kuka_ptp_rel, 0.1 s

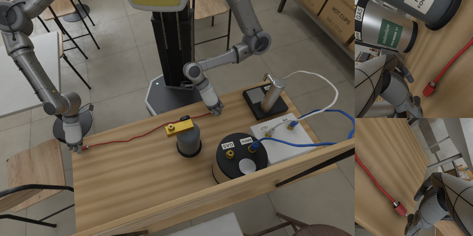R joints 70 49 -102 77 -148 31 -127, 708 -297 49, 19 -35 -92, 88 47 0, 20, tips 16 25 122, 17 76 124, 7 47 80, -11 44 71. L joints 6 39 -56 118 -17 -111 70, 402 326 49, -22 47 -85, -90 -43 -1, 20, tips 16 -25 122, 17 -77 123, 7 -47 80, -11 -43 71. Torso joints 793. Base. Camera 921 296 917, -44 -16 -88, -19 98 -8

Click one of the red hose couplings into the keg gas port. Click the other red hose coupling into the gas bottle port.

R: PTP_REL {A1 -0.17, A2 -0.22, A3 -0.01, A4 -0.14, A5 -0.68, A6 0.19, A7 -0.06}
R: GRIP(20.3)
L: PTP_REL {A1 0.41, A2 -0.35, A3 -0.18, A4 -0.66, A5 0.16, A6 -0.69, A7 -0.52}
L: GRIP(20.3)
